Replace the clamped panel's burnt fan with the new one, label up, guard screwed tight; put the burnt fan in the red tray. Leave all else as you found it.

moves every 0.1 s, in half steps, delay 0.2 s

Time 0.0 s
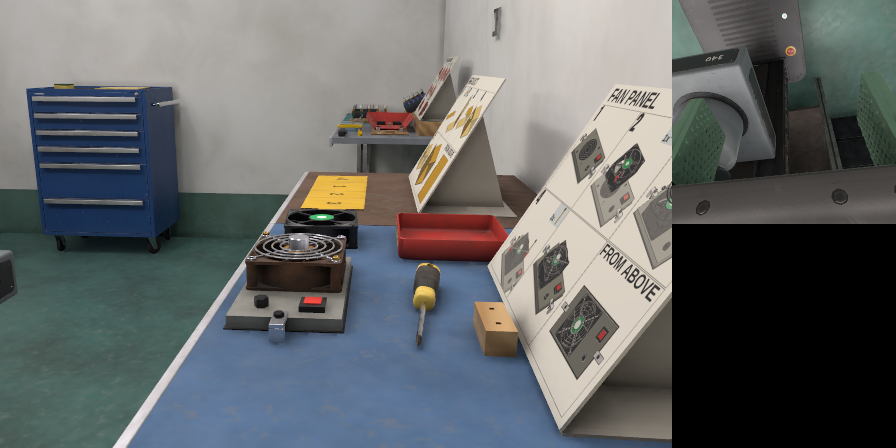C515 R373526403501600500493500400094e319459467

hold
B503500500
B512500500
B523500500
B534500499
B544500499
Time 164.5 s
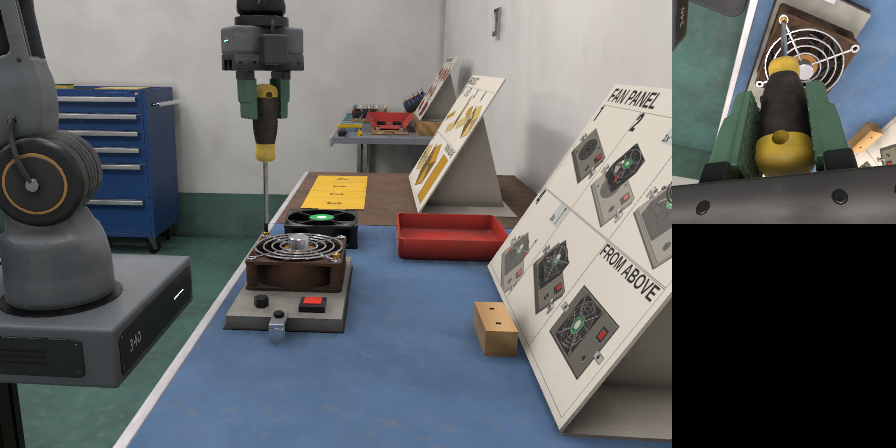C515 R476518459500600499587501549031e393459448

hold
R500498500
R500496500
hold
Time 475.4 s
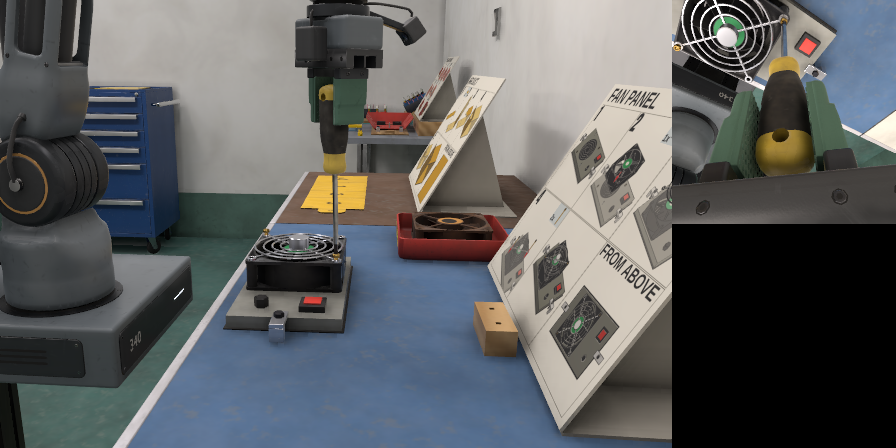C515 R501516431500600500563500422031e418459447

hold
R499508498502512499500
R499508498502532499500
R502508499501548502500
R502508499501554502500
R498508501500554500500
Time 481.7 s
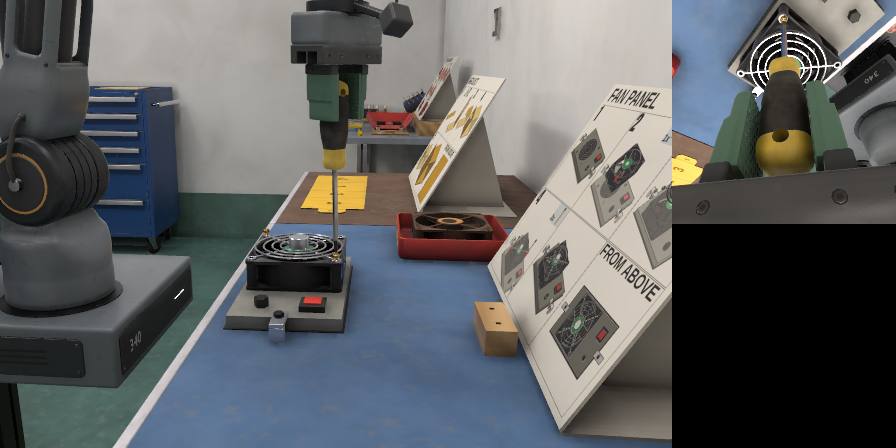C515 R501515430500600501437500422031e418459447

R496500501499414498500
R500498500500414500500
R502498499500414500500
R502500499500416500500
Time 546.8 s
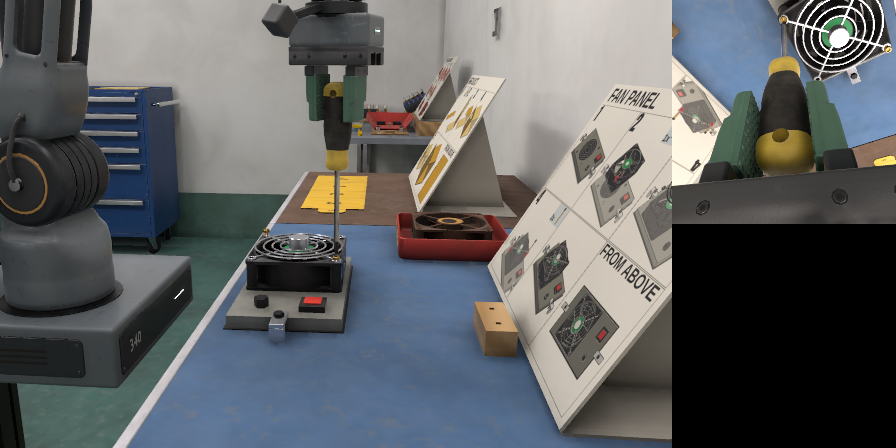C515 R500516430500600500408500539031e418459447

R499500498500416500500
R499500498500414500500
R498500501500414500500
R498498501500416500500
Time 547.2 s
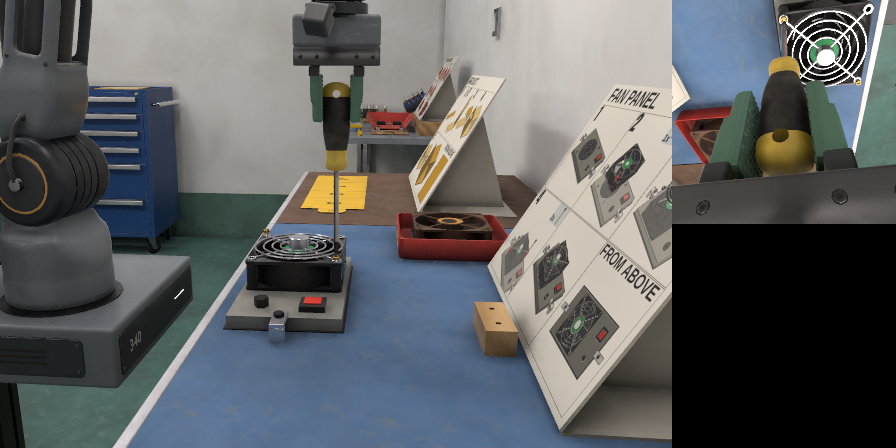C515 R500516430500600500400500491031e418459447

R500498500500416500500
R501500497500414500500
R501500497500414500500
R502500499500414500500
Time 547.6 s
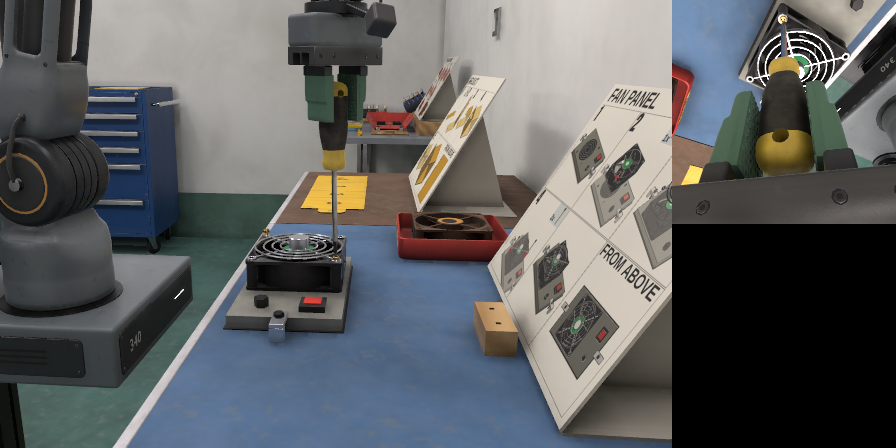C515 R500516430500600500426500433031e418459447

R500498500500414500500
R502500499500414500500
R502500499500416500500
R502500499500414500500
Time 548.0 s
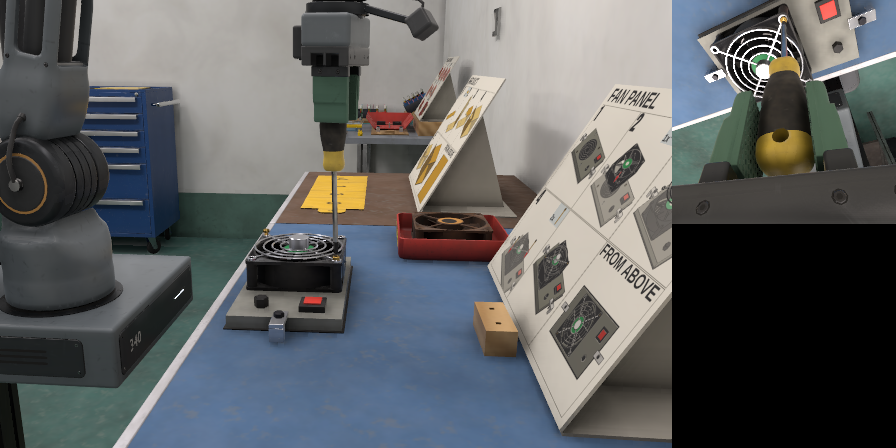C515 R501516430500600501481501402031e418459447

R501500502500414500500
R498500501499414498500
R498500501499414498500
R500498500500414500500
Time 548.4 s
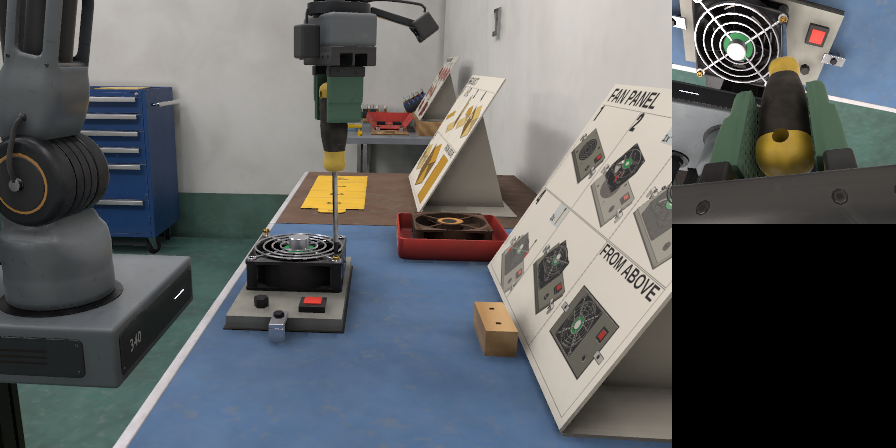C515 R501516430500600501543501410031e419459447

R500498500500414500500
R500500500500432500500
R500500500500468500500
hold
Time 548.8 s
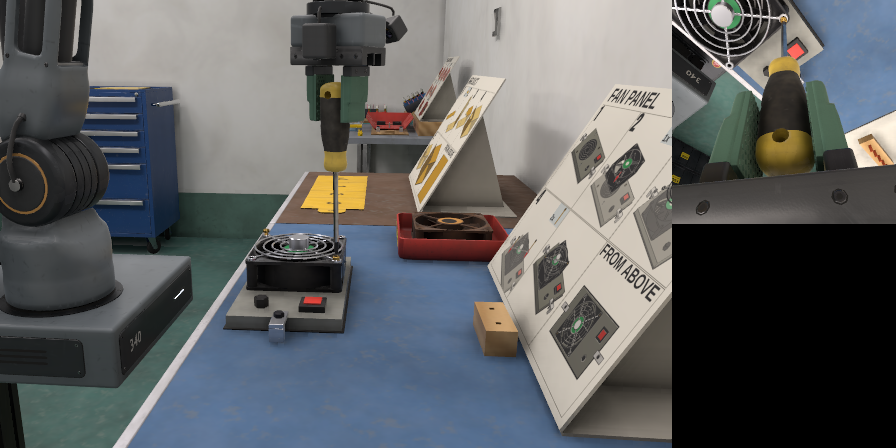C515 R501516430500600501589500454031e418459447

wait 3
R500500500
R500502500
R500504500
R500506500
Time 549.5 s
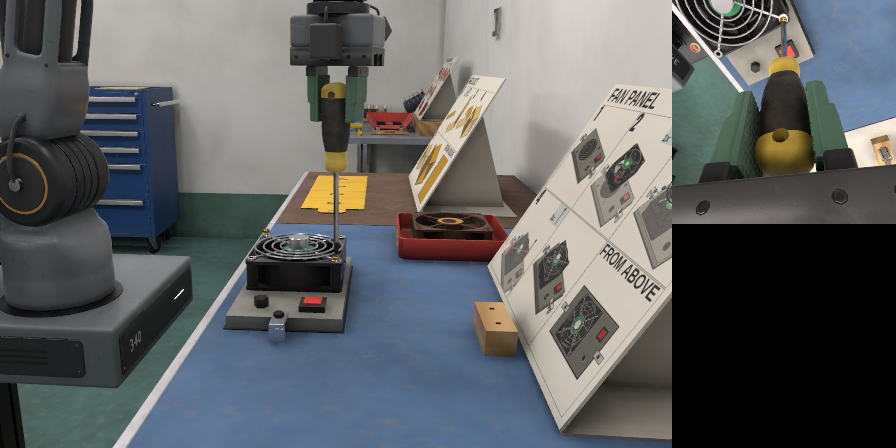C515 R501516431500600501594500467031e418459447

R500506500
R500504500
R500504500
hold
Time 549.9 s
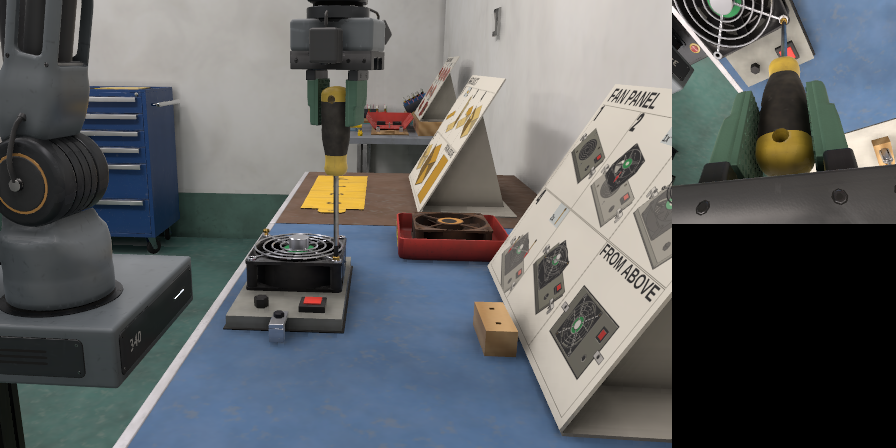C515 R501517431500600501594500467031e418459447

R500506500
hold
R500504500
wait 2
R500506500
R500508500
hold
R500508500500512500500
R500508500500532500500
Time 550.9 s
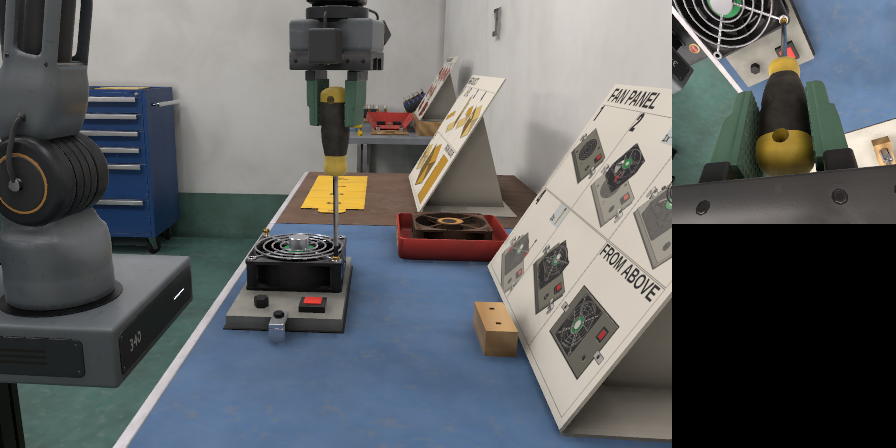C515 R501517431500600500594500467031e418459447

R500508500500548500500
R502506499501554502500
R502506499501554502500
R500506500500554500500
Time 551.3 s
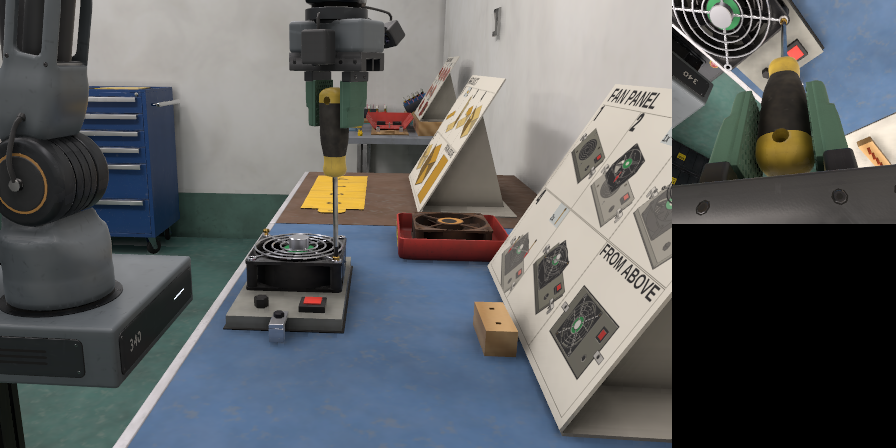C515 R501517431501600500583500444031e418459447

R500508500500554500500
R500508500500554500500
R502508499501554502500
R500508500500554500500
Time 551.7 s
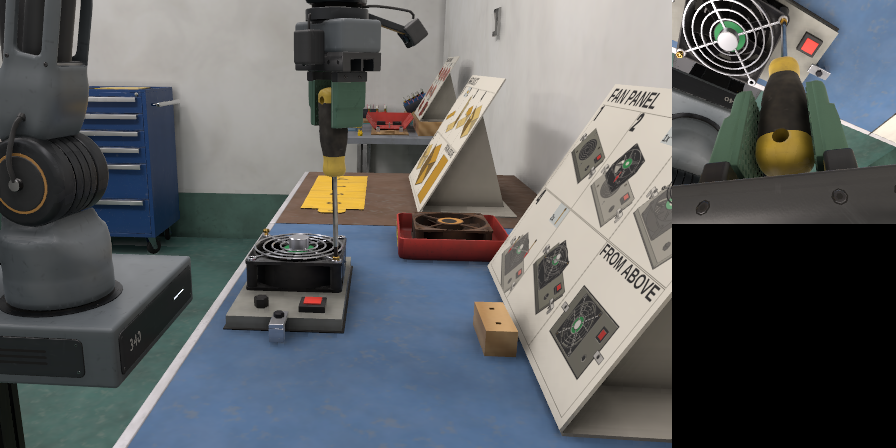C515 R501517430501600500554500416031e418459447

R500508500500554500500
R500506500500554500500
R502508499501556502500
R502508499501556502500
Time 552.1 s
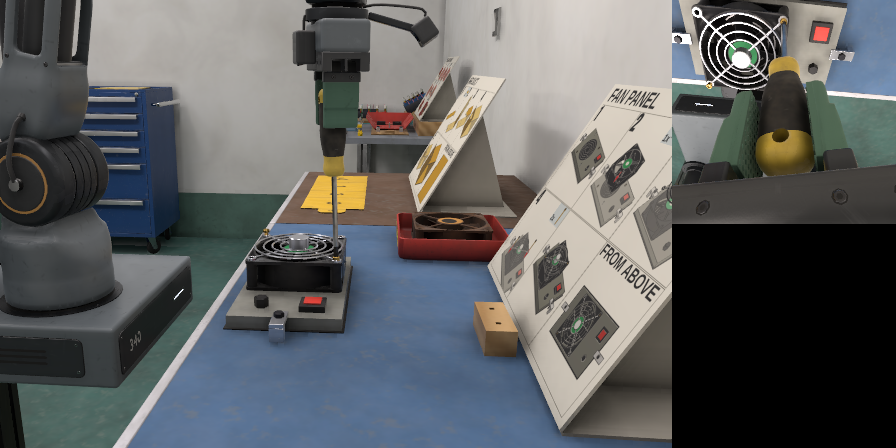C515 R501517430501600500518500402031e418459447

R500508500500554500500
R500508500500554500500
R500508500500554500500
R500508500500556500500
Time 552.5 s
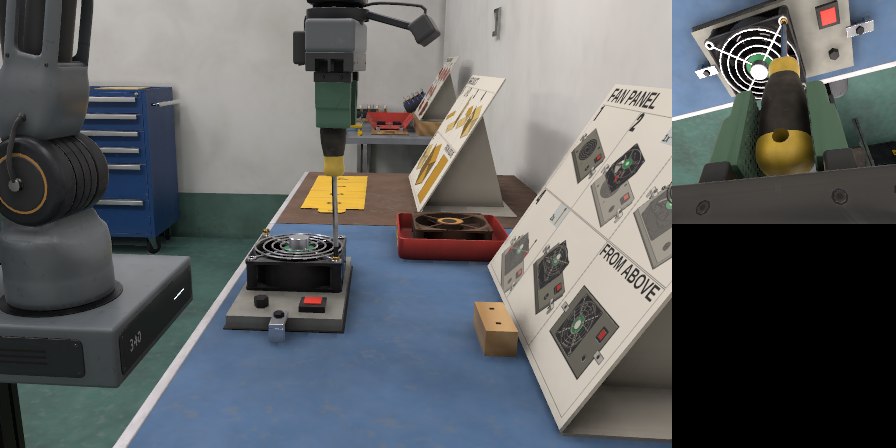C515 R501517430501600500478500402031e419459447

R500508500500554500500
R502506499501554502500
R502508499501554502500
R500508500500554500500
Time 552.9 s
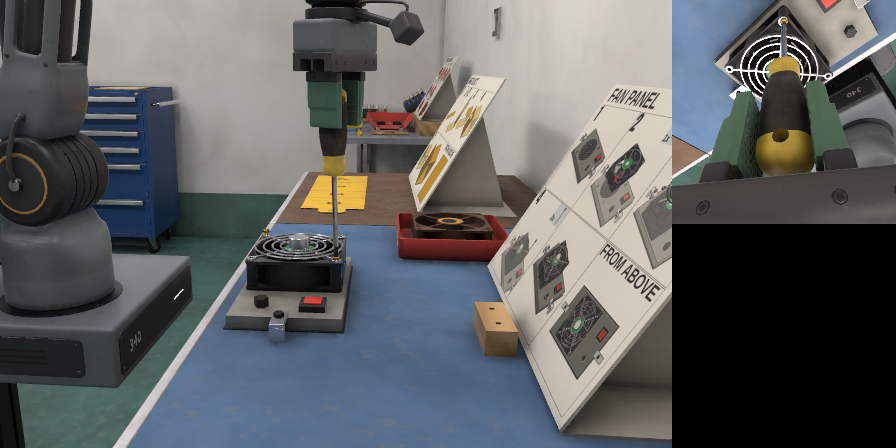C515 R501517430501600500441500419031e418459447

R500508500500554500500
R500508500500556500500
R500508500500556500500
R500508500500556500500
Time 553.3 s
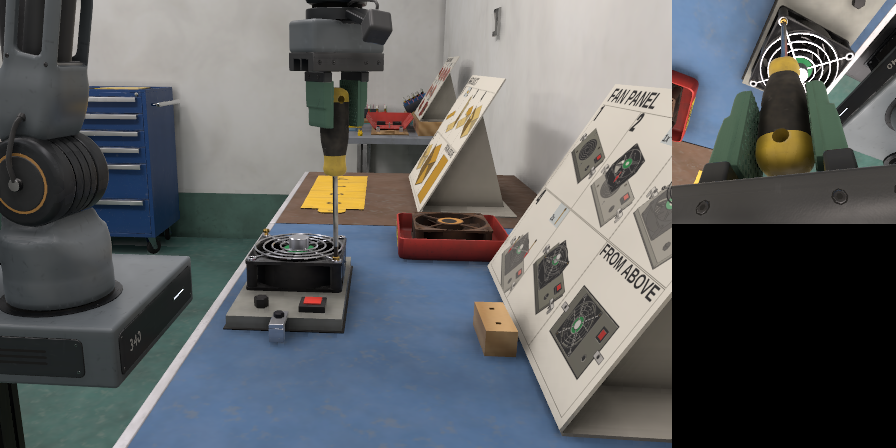C515 R501517430500600500415500448031e418459447

R502508499501554502500
R502508499501554502500
R500506500500548500500
R500508500500534500500
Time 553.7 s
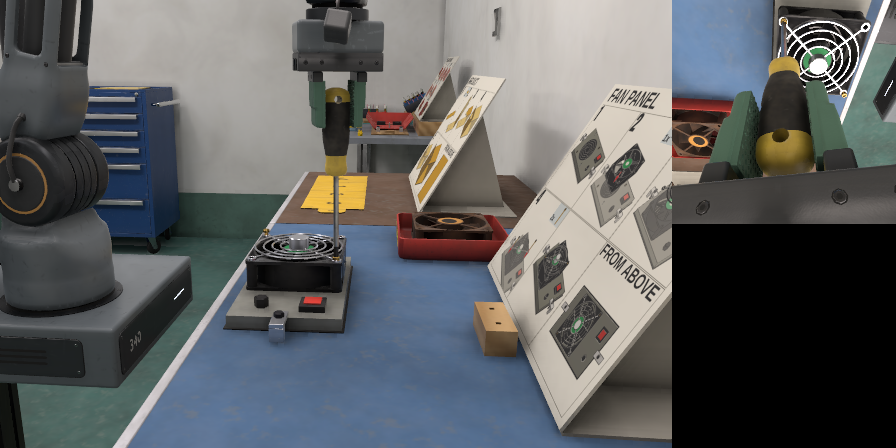C515 R501517430500600500401500485031e418459447

R500508500500524500500
R500508500500520500500
R500508500500520500500
R504508499501520502500
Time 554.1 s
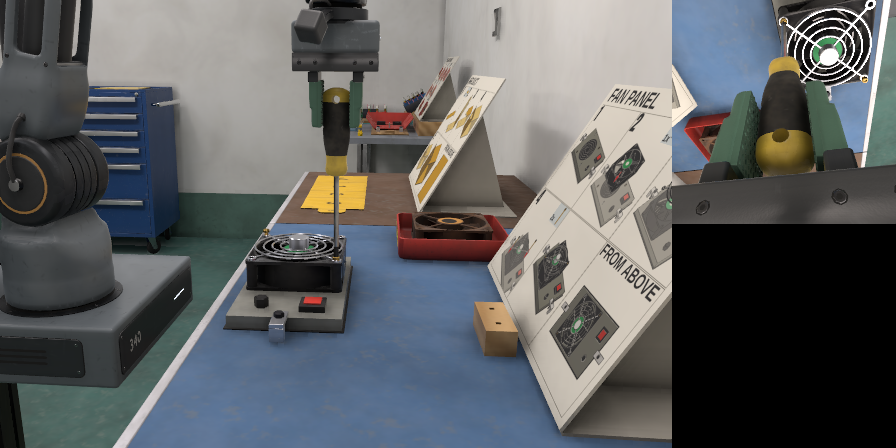C515 R500517430500600500400500508031e418459447

R504508499501520502500
R500508500500520500500
R502500499500494500500
R502500499500486500500
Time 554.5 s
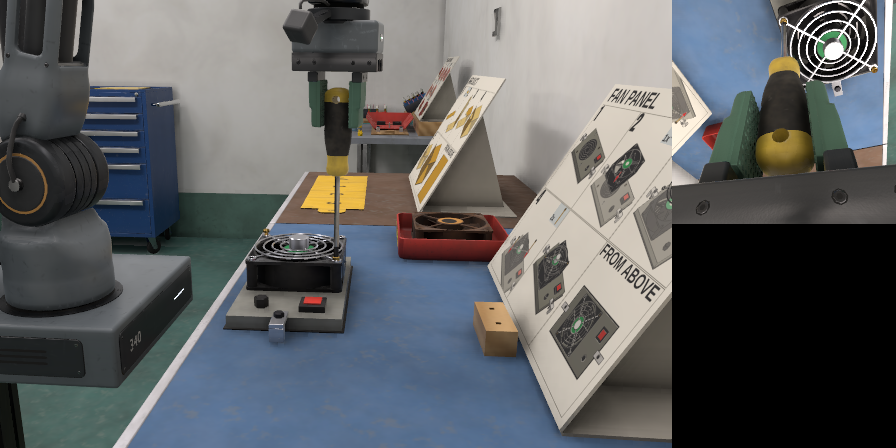C515 R501517430499600500402499521031e419459447

hold
hold
R500500500
R500502500
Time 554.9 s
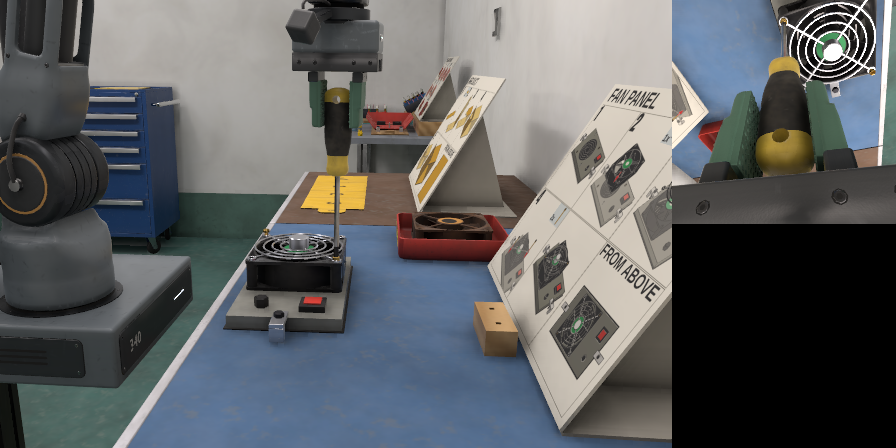C515 R501517430500600500401500516031e419459447

R500508500
R500510500
R502512499
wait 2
R500514500
hold
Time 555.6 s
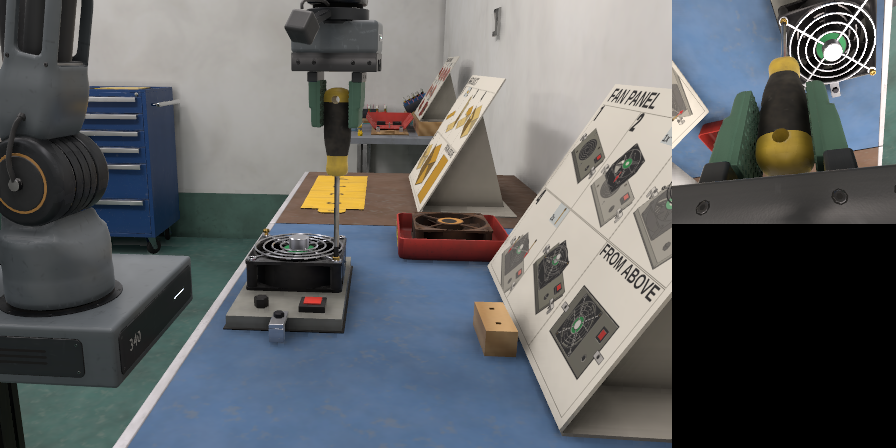C515 R501517430500600500401500516031e419459447

R502512499
R500512500500504500500
R500512500
R500512500500504500500
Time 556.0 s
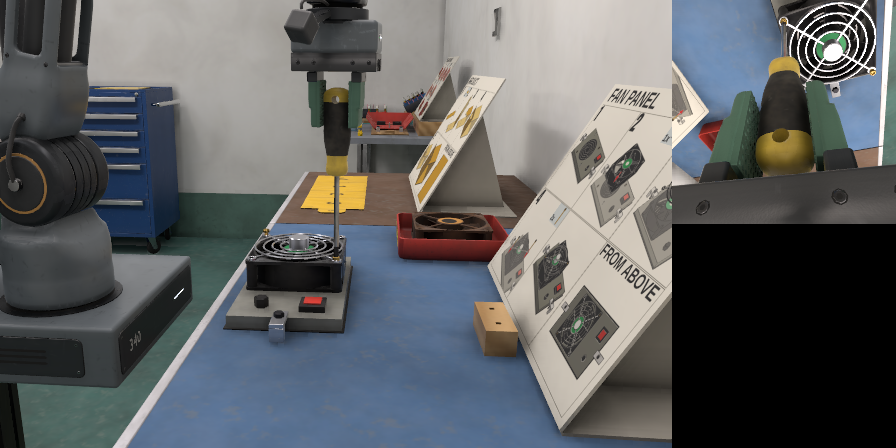C515 R501517430500600500401500517031e419459447

R504512499501506502500
R504512499501506502500
R500512500500506500500
hold
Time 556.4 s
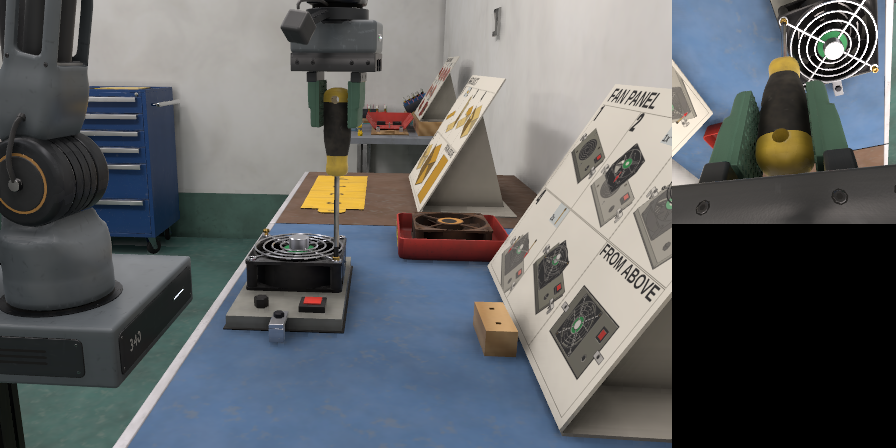C515 R501517430500600500402500520031e419459447

R500512500500504500500
R504512499501506502500
R504512499501506502500
R500512500500506500500
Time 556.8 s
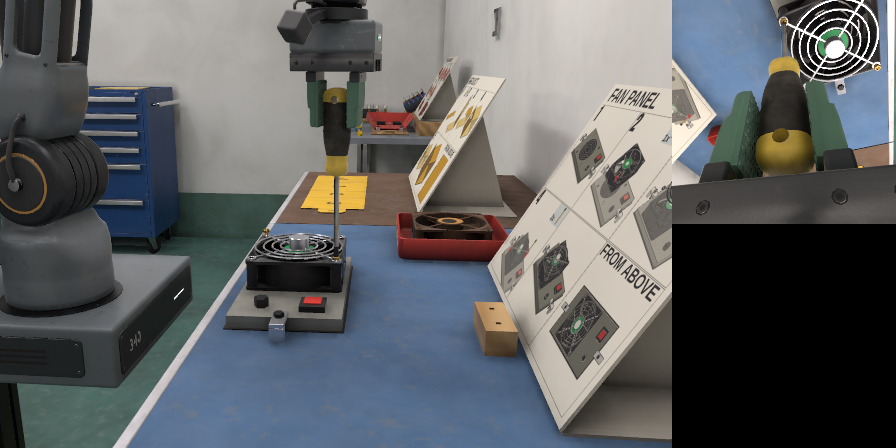C515 R500517430500600500403500523031e418459447

R502512499500506500500
R500512500500506500500
hold
R500514500
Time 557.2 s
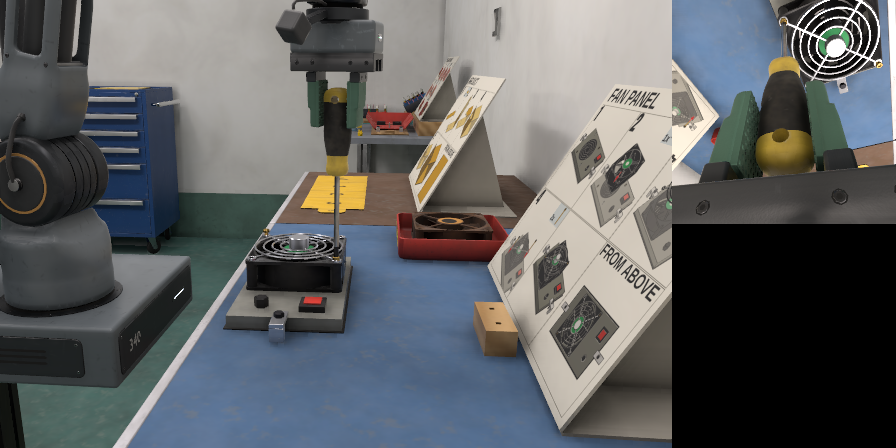C515 R501517430500600500403499526031e419459447

R500512500500504500500
hold
R500512500500504500500
hold
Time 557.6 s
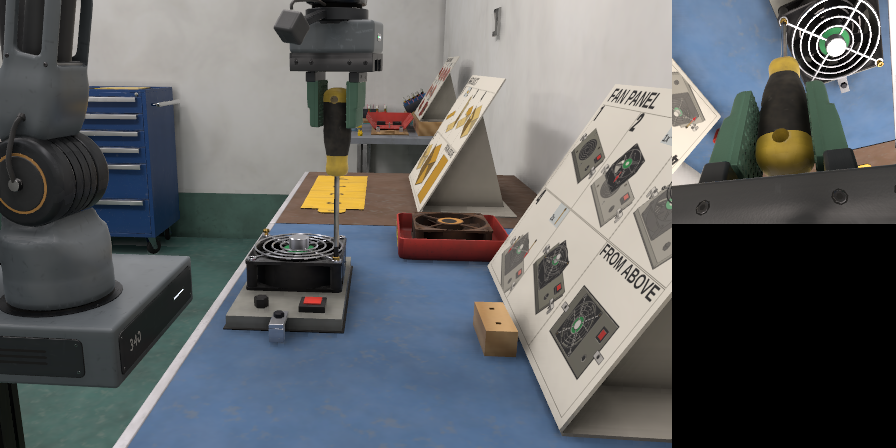C515 R500517430500600500404500527031e418459447

R504512499501504502500
hold
R500512500500504500500
hold
R500512500500506500500
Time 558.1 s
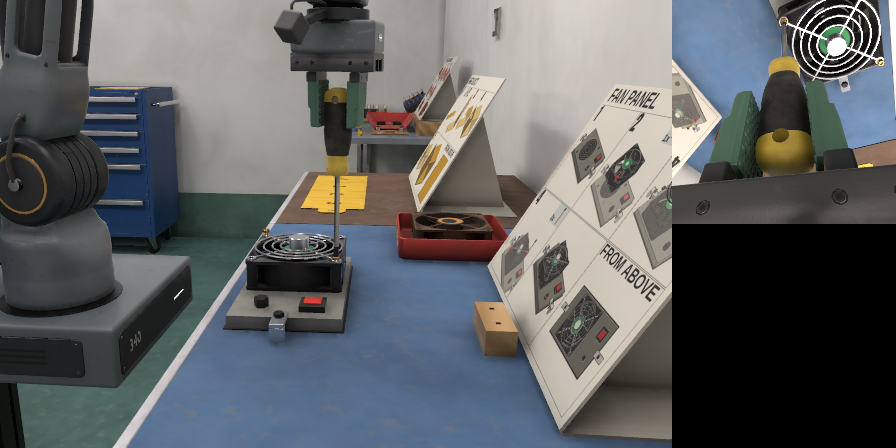C515 R501517430499600501404499528031e419459447

hold
hold
hold
R500514500500504500500
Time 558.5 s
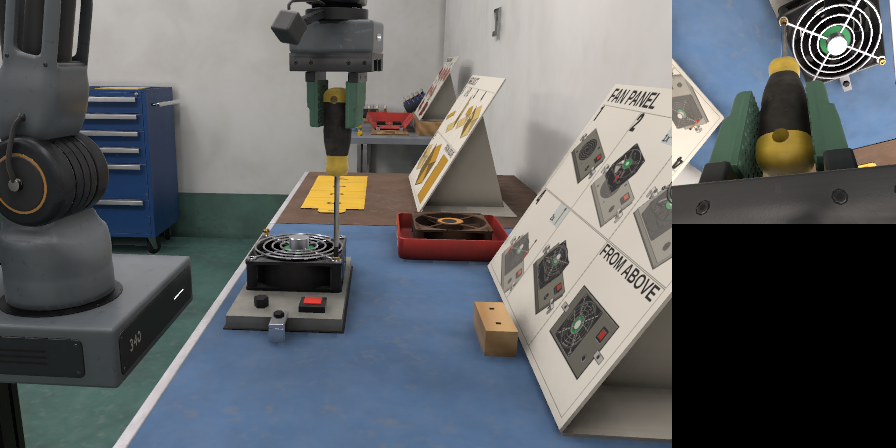C515 R500517430500600500404500529031e418459447

hold
R504512499501506502500
hold
R500512500500506500500
hold
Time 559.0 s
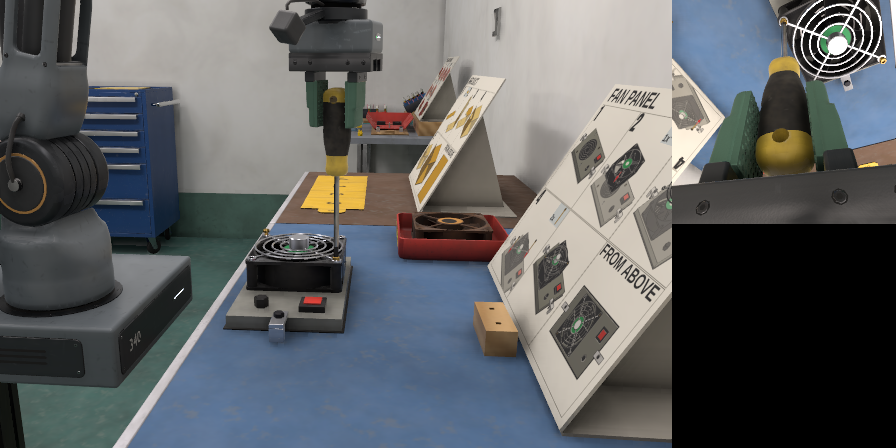C515 R500517430500600500405500531031e419459447

R501512502498506501500
hold
R503512501
R500512500500504500500
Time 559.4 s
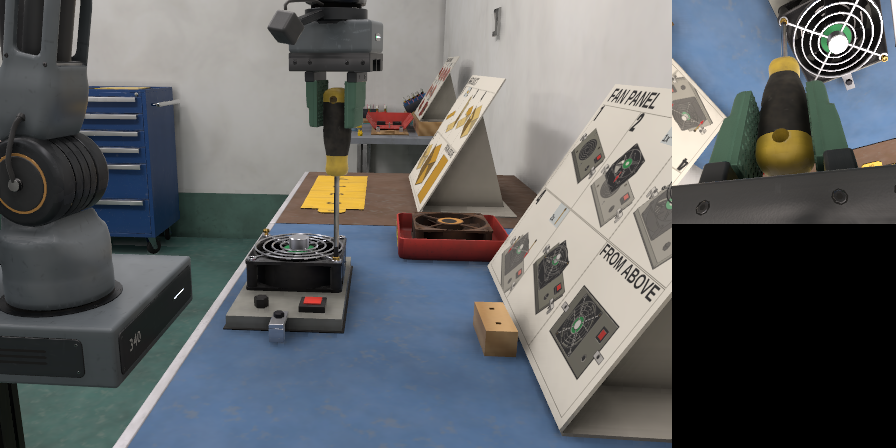C515 R500517430500600500406500533031e418459447

hold
R500514500500506500500
R504512499501508502500
R504512499501508502500
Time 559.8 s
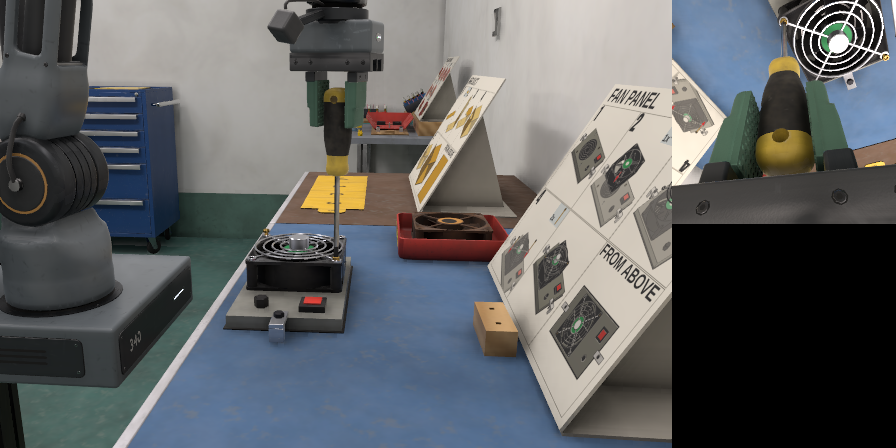C515 R500517430500600500406500534031e418459447

hold
R500512500500506500500
hold
hold
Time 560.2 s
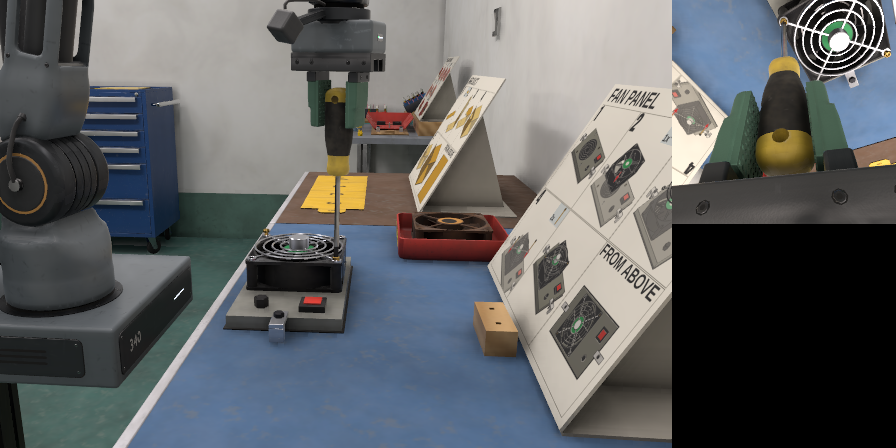C515 R501517430499600500407499537031e419459447

R500514500500504500500
hold
R500512500500504500500
hold
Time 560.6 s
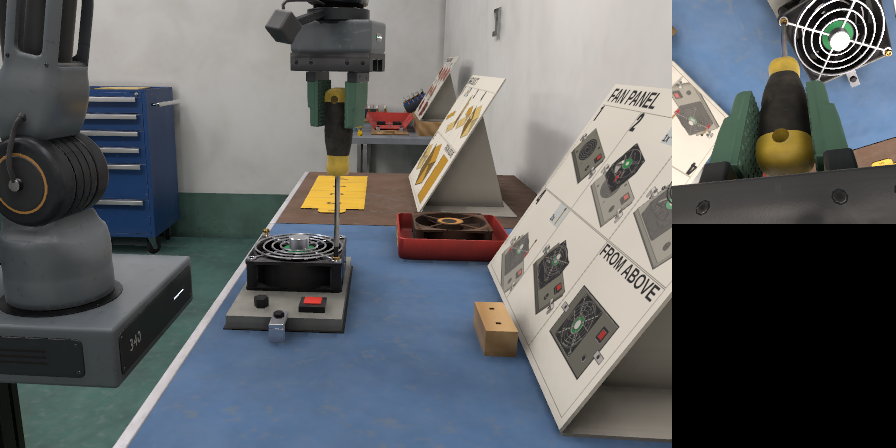C515 R501517430500600500408500538031e419459447

hold
R500514500500504500500
R500512500500506500500
R504512499501508502500
R504512499501508502500
R500512500500508500500
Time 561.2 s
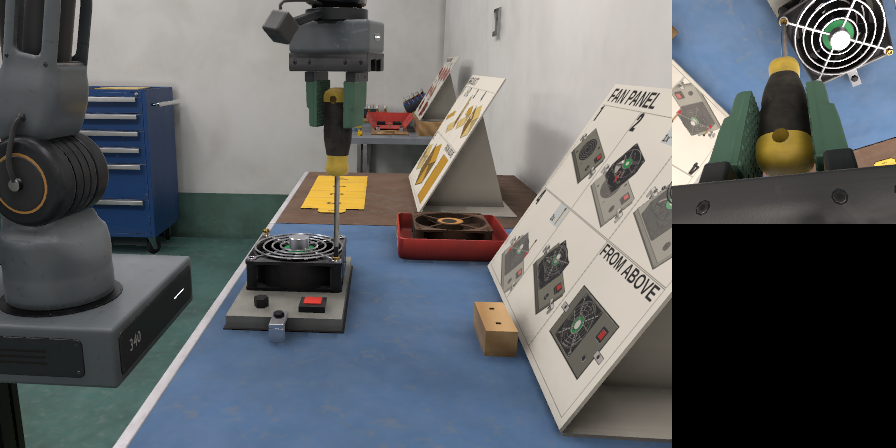C515 R500517430500600500408500539031e418459447

R500512500500508500500
R500512500500508500500
hold
R500514500500506500500
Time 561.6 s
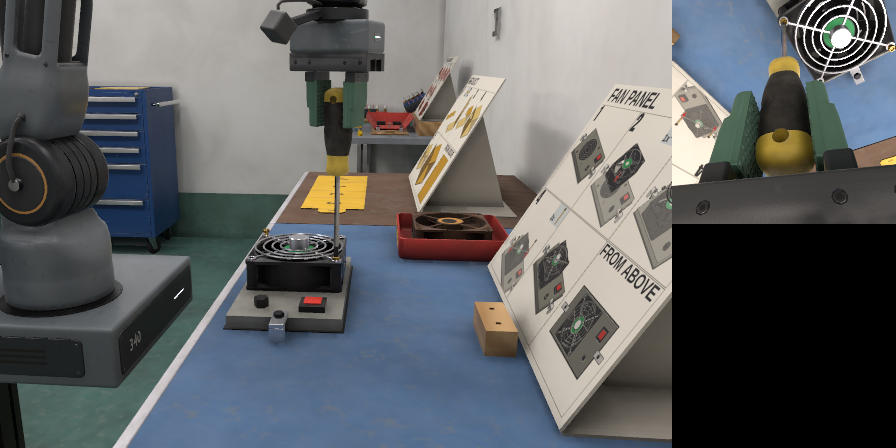C515 R500517430500600500410500543031e419459447

hold
hold
hold
R504514499501506502500
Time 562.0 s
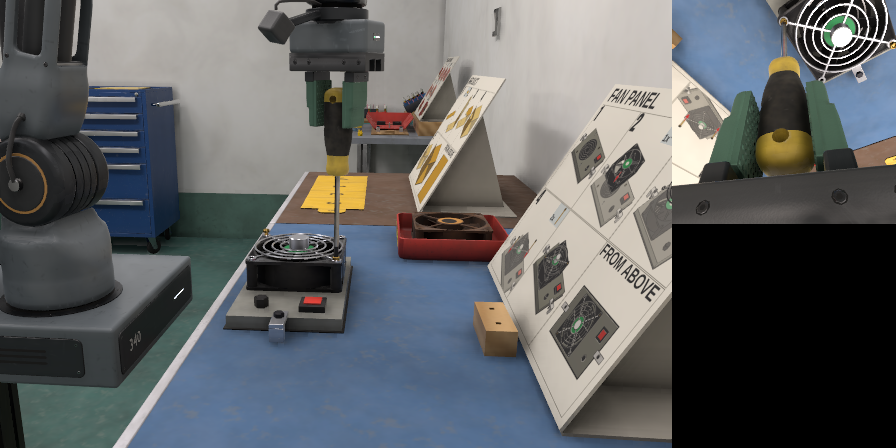C515 R500517430500600500411500545031e418459447

R504514499501508502500
R500514500500508500500
R500514500500508500500
R500514500500508500500
R504514499501508502500
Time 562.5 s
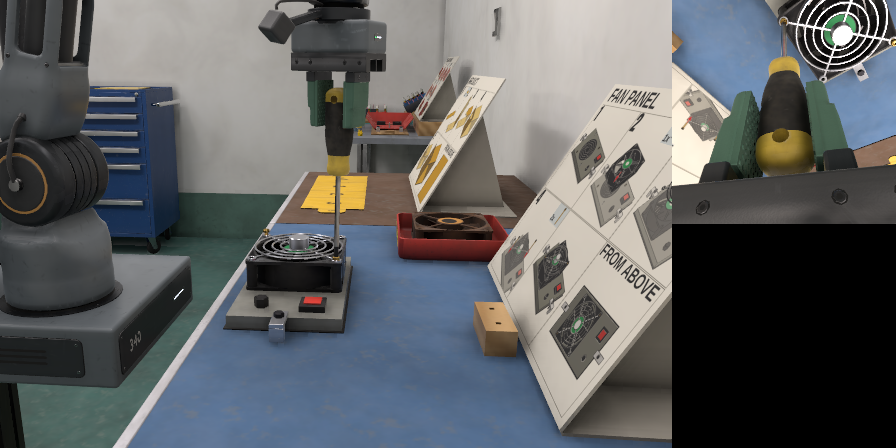C515 R501517430499600500412500547031e419459447

R500514500500508500500
R500514500500510500500
R500514500500510500500
hold
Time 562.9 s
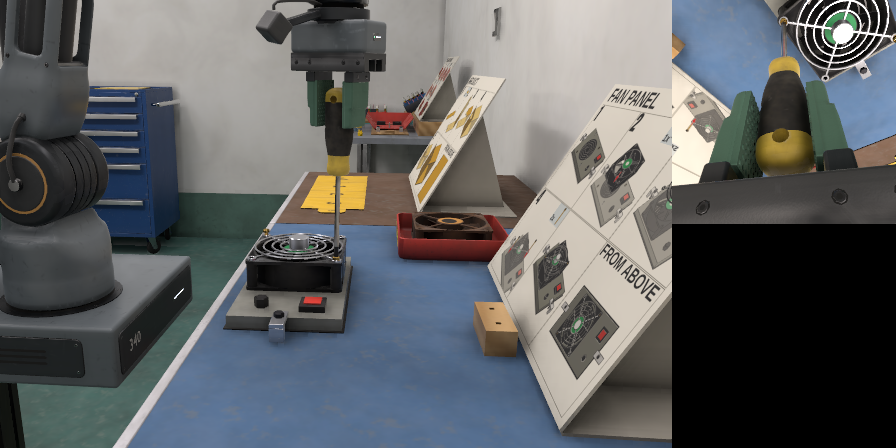C515 R501517430499600500414500550031e419459447

R504514499501508502500
R504514499501510502500
R500514500500510500500
hold
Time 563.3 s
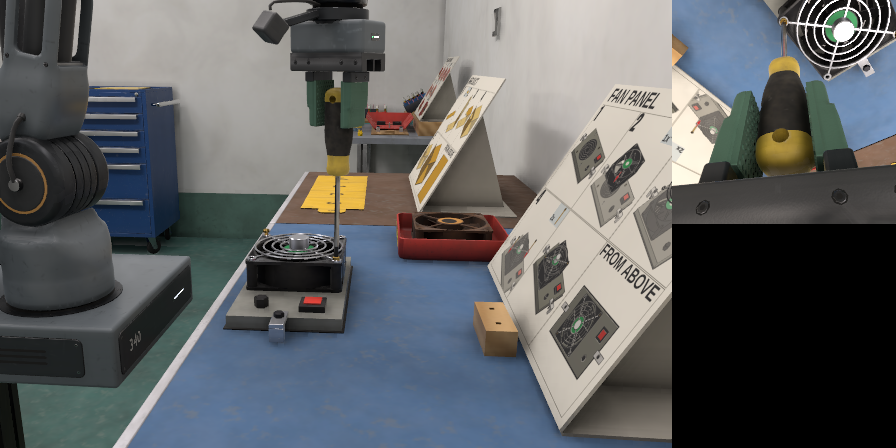C515 R501517430499600500416500553031e419459447

R500514500500508500500
hold
R504514499501508502500
hold
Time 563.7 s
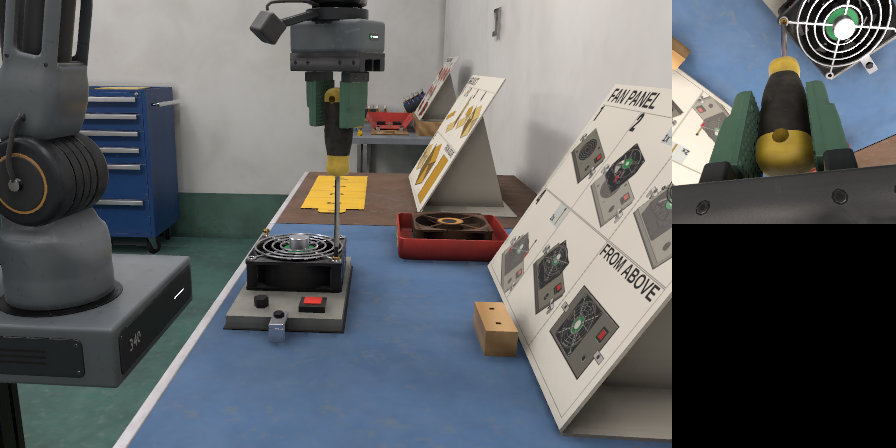C515 R500517430500600500418500557031e419459447

hold
hold
R502504499500500500500
R502506499500498500500
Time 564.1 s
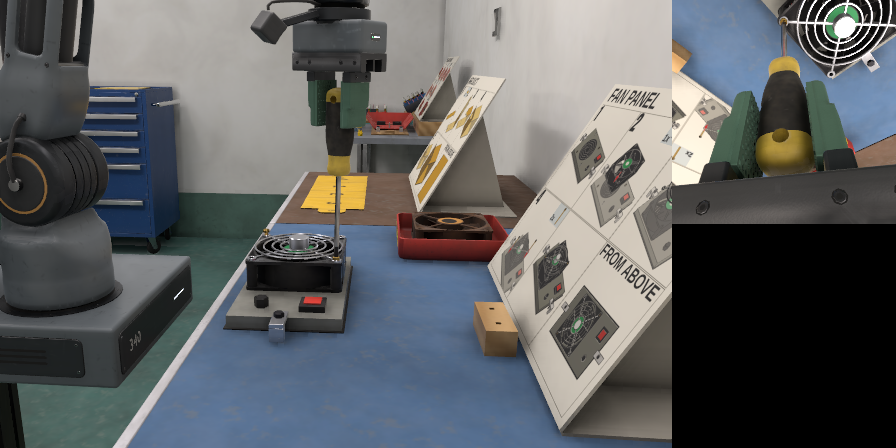C515 R501517430499600500419499558031e419459447

R500502500
R500496500
R500488500
R500484500
